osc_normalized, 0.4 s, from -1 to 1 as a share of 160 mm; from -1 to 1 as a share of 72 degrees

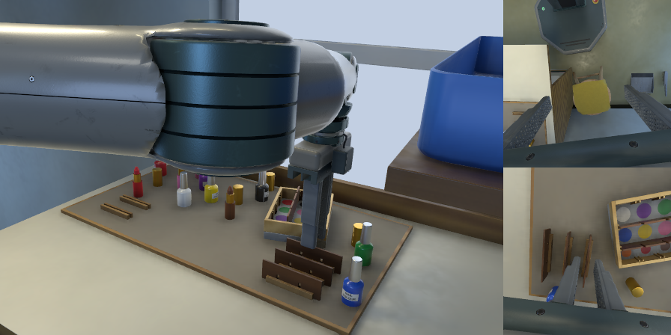R 501 -663 63, 0 0 -100, 98 -18 0, 24. L 355 72 325, 0 0 -100, 0 100 0, 128. Base. Camera -109 -792 419, 87 34 -36, 38 -92 3

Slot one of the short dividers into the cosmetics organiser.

[0.001, -0.001, -0.119, 0.000, 0.000, 0.000, 0.62, 0.000, 0.000, 0.000, 0.000, 0.000, 0.000, -1.00, 0.000, 0.000, 0.000]
